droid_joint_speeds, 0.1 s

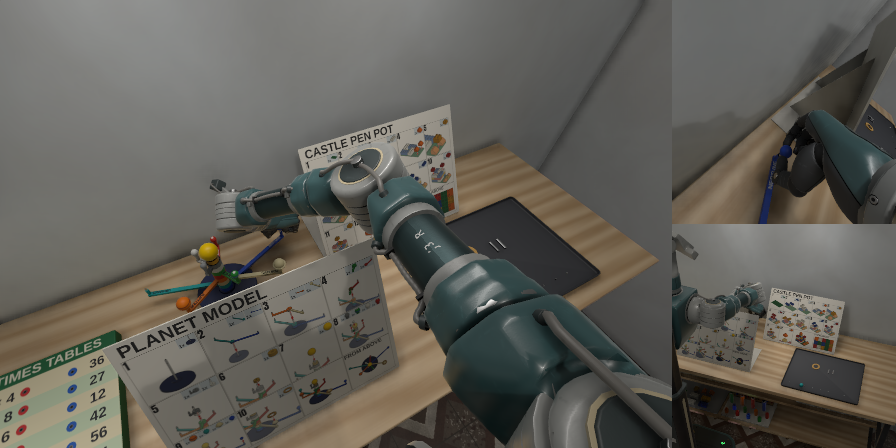R joints 77 10 -117 56 56 -77 137, 668 -116 52, 15 0 -99, 32 -94 5, 7, tips 17 30 106, 18 60 108, 6 43 68, -10 41 61, -21 40 55. Torso joints 751. Base. Head -24 50. Camera 125 -34 708, 59 -26 -77, -41 -91 0

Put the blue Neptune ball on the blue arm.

[-0.01, -0.01, 0.00, -0.02, -0.01, 0.01, 0.00, 0.95, 0.000, 0.000, 0.000, 0.000, 0.000, 0.000, 0.000, 0.000, 0.000, 0.000, 0.000, 0.000, 0.000, 0.000, 0.000, 0.000, 0.000, 0.000, 0.00, 0.00, 0.00]
